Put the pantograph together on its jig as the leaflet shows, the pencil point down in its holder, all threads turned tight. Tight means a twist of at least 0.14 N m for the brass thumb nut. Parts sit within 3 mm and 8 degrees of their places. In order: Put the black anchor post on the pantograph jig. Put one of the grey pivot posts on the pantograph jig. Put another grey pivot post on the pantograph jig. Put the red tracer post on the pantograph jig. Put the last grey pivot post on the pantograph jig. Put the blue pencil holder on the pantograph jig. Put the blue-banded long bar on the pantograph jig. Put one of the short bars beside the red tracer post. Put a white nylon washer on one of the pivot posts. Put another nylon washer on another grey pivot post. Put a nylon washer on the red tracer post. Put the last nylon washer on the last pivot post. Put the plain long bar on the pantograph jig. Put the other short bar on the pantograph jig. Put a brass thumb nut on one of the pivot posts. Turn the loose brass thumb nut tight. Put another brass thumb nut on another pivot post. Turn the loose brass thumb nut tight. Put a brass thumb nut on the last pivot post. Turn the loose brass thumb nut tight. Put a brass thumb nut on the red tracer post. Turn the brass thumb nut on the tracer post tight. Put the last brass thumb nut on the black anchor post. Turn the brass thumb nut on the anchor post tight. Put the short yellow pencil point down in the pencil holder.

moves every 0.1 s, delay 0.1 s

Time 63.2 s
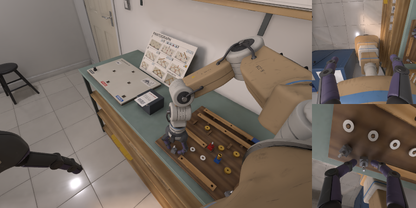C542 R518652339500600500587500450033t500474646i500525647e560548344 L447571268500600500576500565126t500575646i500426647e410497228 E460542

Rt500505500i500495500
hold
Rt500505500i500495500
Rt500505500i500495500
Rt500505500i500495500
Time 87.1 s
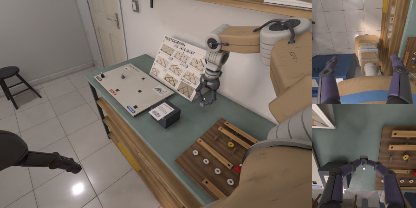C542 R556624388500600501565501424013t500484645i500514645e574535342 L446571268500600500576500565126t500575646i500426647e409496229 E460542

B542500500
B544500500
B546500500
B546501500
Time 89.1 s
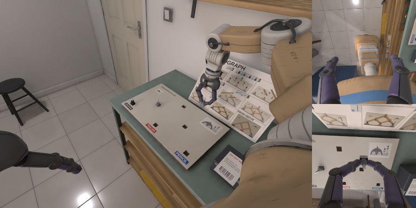C542 R556624388500600501565501424013t500484645i500514645e575535341 L446571267500600500576500565126t500575646i500426647e409496229 E460542

B533500500
B532500500
B528500500
B526500500
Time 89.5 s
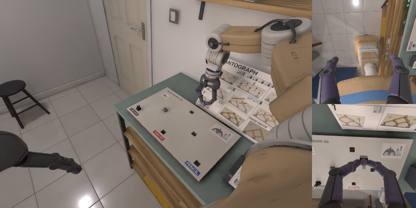C542 R556624388500600501565501424013t500484645i500514645e575535341 L447571267500600500576500565126t500575646i500426647e409496228 E460542

B521501500
B518501500
B515500500
B512500500
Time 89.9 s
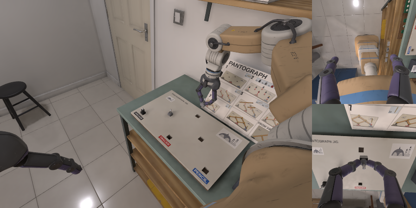C542 R557624388500600501565501424013t500484645i500514645e576535340 L447571267500600500576500565126t500575646i500426647e410496228 E460542

B509500500
hold
hold
hold
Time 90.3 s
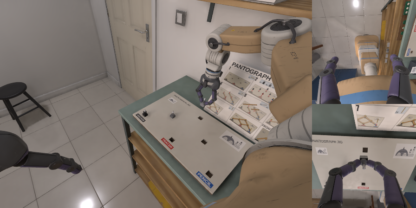C542 R557624388500600501565501424013t500484645i500514645e576535340 L447571267500600500576500565126t500575646i500426647e411496227 E460542

hold
hold
hold
hold
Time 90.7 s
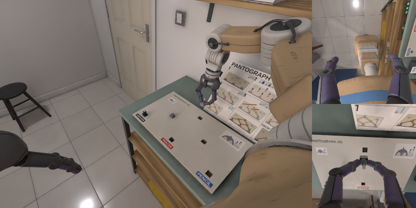C542 R556624388500600501565501424013t500484645i500514645e575535340 L446571267500600500576500565126t500575646i500426647e410496227 E460542

hold
R501507497502500500500
R501519497503500499500
R502532496505500498500
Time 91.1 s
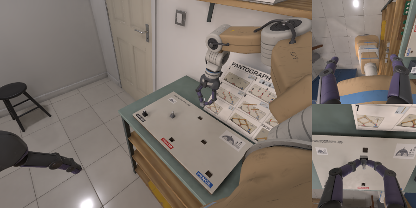C542 R557627388500600502565502424013t500484645i500514645e576537340 L446571267500600500576500565126t500575646i500426647e410496227 E460542

R503539496506501498500
R503534496506501499500
R502524496
R501512497503500500500
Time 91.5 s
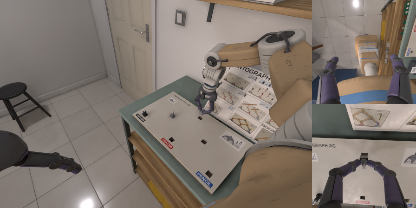C542 R558641387503600509565505424013t500484645i500514645e578543339 L446571267500600500576500565126t500575646i500426647e410496227 E460542

hold
Rt500509497i500490497
hold
R500498498
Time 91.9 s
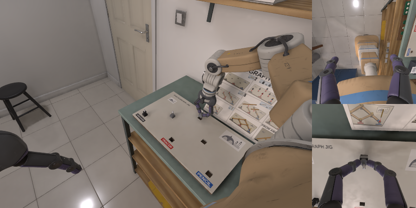C542 R558644387503599511565506424013t500485645i500515646e578544339 L446571267500600500576500565126t500575646i500426647e410496227 E460542

R500502498i500488496
R499505498
R499504498
R499502498
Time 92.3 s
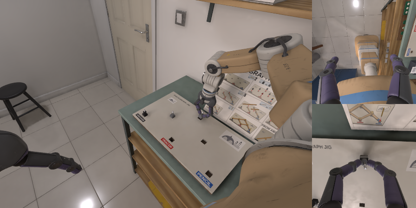C542 R558646387502599510565506424013t500485645i500515646e578545340 L446571267500600500576500565126t500575646i500426647e410496227 E460542

R500500497
R500499496
R500498496
R500498497499500500500
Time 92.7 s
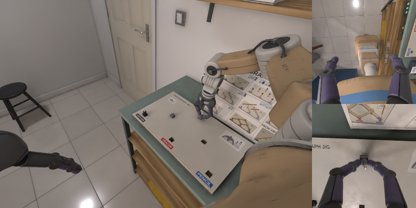C542 R558646387502599511565506424013t500485645i500515646e578545339 L446571267500600500576500565126t500575646i500426647e410496227 E460542

R500499499496500500500
R500501500493500500500
R501502502491500501500
R501502503491500501500
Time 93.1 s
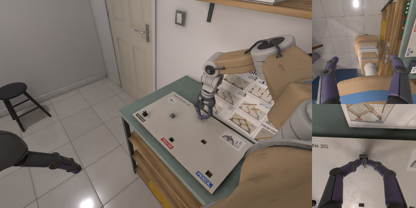C542 R558647387502600503565501424013t500485645i500515646e571547342 L446571267500600500576500565126t500575646i500426647e410496227 E460542

R500500501 L500499498
hold
R500498498
Rt500505498i500489496
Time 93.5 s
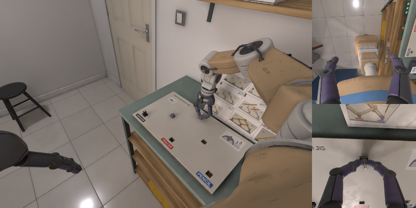C542 R558648388501600497565497424013t500485645i500515646e567548343 L446571267500600500576500565126t500575646i500426647e410496227 E460542

Rt500502499i500494498
Rt500501500i500497499
Rt500501500i500499500
Rt500500499i500501500
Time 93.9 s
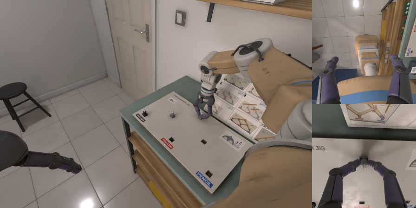C542 R558648388502600497565497424014t500484645i500515647e566549343 L446571267500600500576500565126t500575646i500426647e410496227 E460542

Rt500498500i500503500
Rt500496500i500505500
Rt500491501i500509500
Rt500493501i500507500
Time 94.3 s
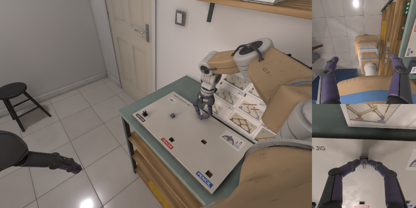C542 R558648388501600497565497424021t500481645i500519647e566549343 L446571267500600500576500565126t500575646i500426647e410496227 E460542

hold
hold
Rt500499500
R500496498
R500487498
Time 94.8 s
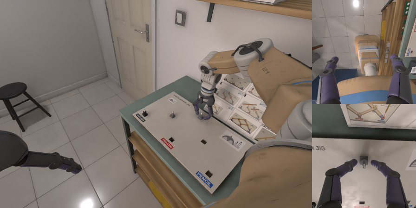C542 R558648388501600497565497424033t500475646i500525647e566548343 L446571267500600500576500565126t500575646i500426647e410496227 E460542

R500475497
R499459496
R498448492500499500500
R490452476500498500500
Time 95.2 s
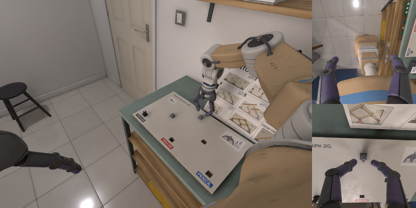C542 R557636387501600498565498424034t500474646i500525647e573540341 L446571267500600500576500565126t500575646i500426647e410496227 E460542

R481464457500496501500
R476480446500495501500
R475492444500495501500
R479498453500496501500
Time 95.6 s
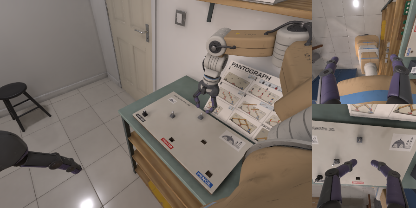C542 R550624371500600500569500428034t500474646i500525647e586536336 L446571267500600500576500565126t500575646i500426647e410496228 E460542

R485499467500497501500
R493499481
R498499492499499500500
hold
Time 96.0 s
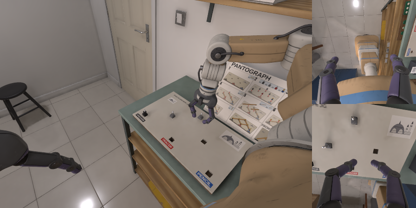C542 R545624360500600501572501430034t500474646i500525647e588537334 L446571268500600500576500565126t500575646i500426647e410496228 E460542

hold
R499498498
B497500500
B491500500
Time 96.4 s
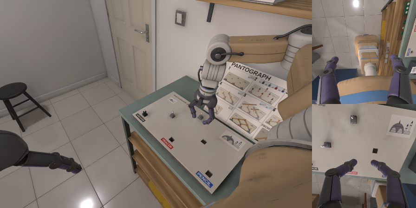C542 R545624359500600500572500431034t500474646i500525647e588537334 L446571268500600500576500565126t500575646i500426647e410496227 E460542

B484500500
B478500500
B472500500
B465500500
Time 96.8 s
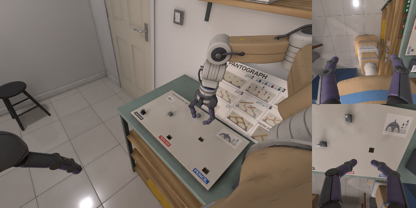C542 R545624359500600500572500431034t500474646i500525647e590537333 L447571267500600500576500565126t500575646i500426647e412496226 E460542

B460500500
B454500499
B448500499
B443500500
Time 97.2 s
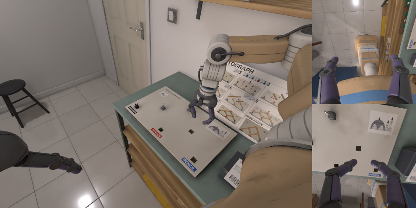C542 R545624359500600500572500431034t500474646i500525647e591537332 L447571267500600500576500565126t500575646i500426647e413496225 E460542

B439500500
B435500499
B432500499
B430500499
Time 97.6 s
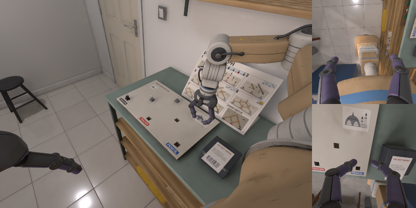C542 R545624359500600500572500431034t500474646i500525647e591537332 L447571267500600500576500565126t500575646i500426647e412496225 E460542

B426500500
B427500500
B423500499
B423500499
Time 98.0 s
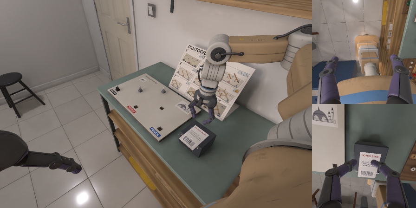C542 R545624359500600500572500431034t500474646i500525647e591537331 L446571267500600500576500565126t500575646i500426647e413496224 E460542

B425500500
B426500500
B425500499
B428500499
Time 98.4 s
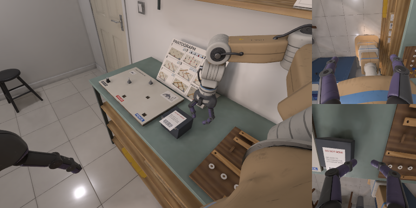C542 R545624360500600500572500431034t500474646i500525647e590537332 L446571268500600500576500565126t500575646i500426647e413496225 E460542

B429500499
B434500499
B436500500
B440500500
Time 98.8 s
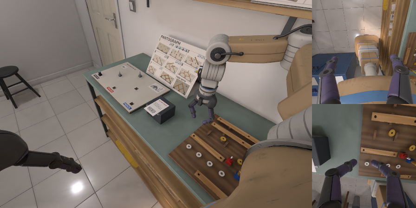C542 R545624360500600500572500431034t500474646i500525647e589537333 L446571268500600500576500565126t500575646i500426647e412496225 E460542

B445500500
B449500499
B456500499
B462500500
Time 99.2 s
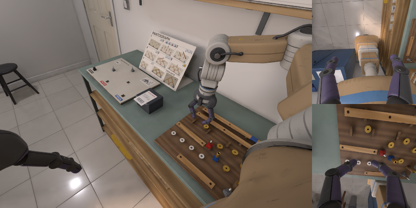C542 R544624360500600500572500431034t500474646i500525647e589537334 L446571268500600500576500565126t500575646i500426647e411496227 E460542

B467500500
B472500500
B479500500
B486500500
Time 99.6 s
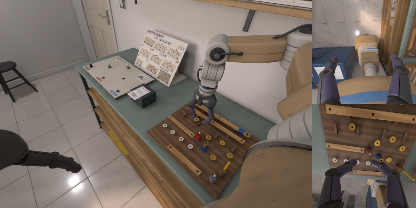C542 R544624360500600500572500431034t500474646i500525647e588537335 L446571268500600500576500565126t500575646i500426647e410496227 E460542

hold
hold
hold
hold
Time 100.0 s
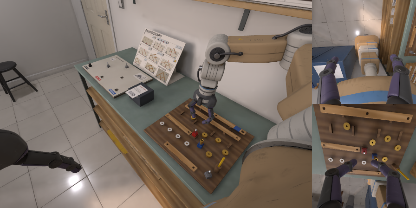C542 R544624360500600500572500431034t500474646i500525647e587537335 L446571268500600500576500565126t500575646i500426647e410496228 E460542

hold
R502512497500502500500
R502527498500503500500 L500499498
R502533498501504500500
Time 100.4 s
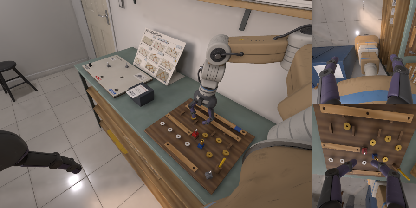C542 R545628360500600500571500429034t500474646i500525647e587539336 L446571268500600500576500565126t500575646i500426647e410496228 E460542

R502530498501504500500
R501518498
R500505498
hold
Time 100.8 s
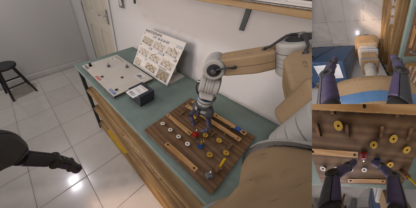C542 R546638359500600500568500427034t500474646i500525647e586541336 L446571268500600500576500565126t500575646i500426647e410496227 E460542

hold
R500506499
R499513499
R499517498
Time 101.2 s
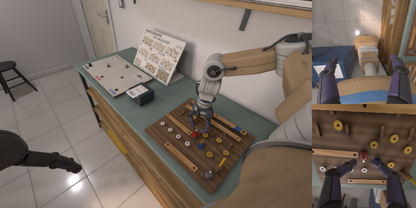C542 R546641359500600500568500426034t500474646i500525647e585542337 L446571268500600500576500565126t500575646i500426647e410496228 E460542

R499516498
R500513498
R500509499
R500505499
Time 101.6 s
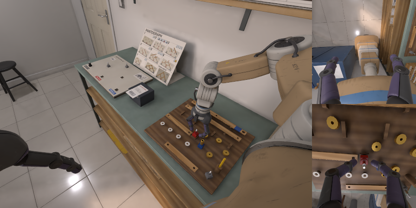C542 R545647359500600500568500427034t500474646i500525647e583545337 L446571268500600500576500565126t500575646i500426647e410496228 E460542

hold
hold
Rt500505500i500495500
hold
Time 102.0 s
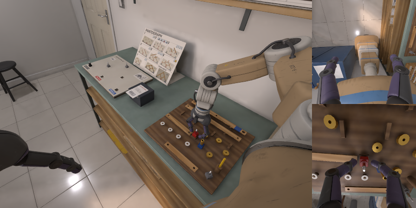C542 R545649359500600500568500427032t500476646i500524647e582545338 L446571268500600500576500565126t500575646i500426647e410496228 E460542

Rt500505500i500495500
Rt500505500i500495500
Rt500505500i500495500
Rt500505500i500495500
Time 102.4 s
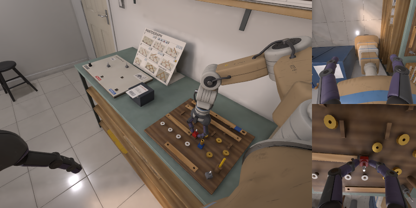C542 R545649359500600500568500427019t500482646i500518647e582545338 L446571268500600500576500565126t500575646i500426647e410496228 E460542

Rt500502499i500497499
Rt500505498i500491497
Rt500509496i500486494
Rt500510496i500485494
Rt500511496i500485494
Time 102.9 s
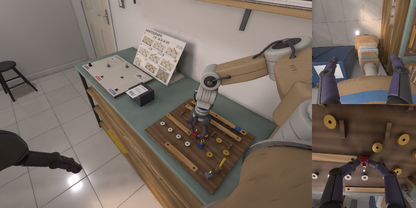C542 R545649359500600500568500427017t500483646i500517646e582545338 L446571268500600500576500565126t500575646i500426647e410496228 E460542

hold
hold
R500491498
R500482498
R501470498
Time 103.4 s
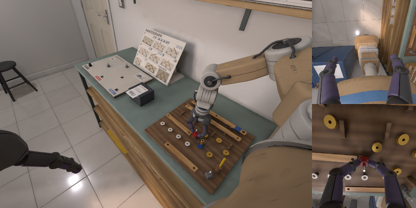C542 R545647359500600500568500427016t500484646i500517646e584544337 L446571268500600500576500565126t500575646i500426647e410496227 E460542

R499462499
R489453502
R477450506e486480507
R460465512500501500500
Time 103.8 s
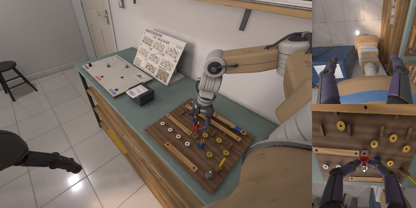C542 R542630360499600501568501427016t500484646i500517646e584538337 L446571268500600500576500565126t500575646i500426647e410496228 E460542

R446483517
R438494519499502499500
R439497518
R440498517501501500500
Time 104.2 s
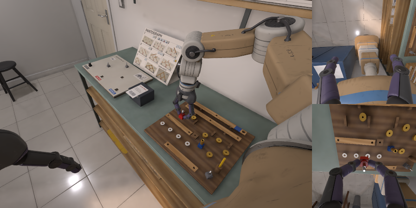C542 R520624367500600500566500425016t500484646i500517646e560534344 L446571268500600500576500565126t500575646i500426647e411496227 E460542

R446498515501501501500
R457497512501501501500
R470497508
R485498504
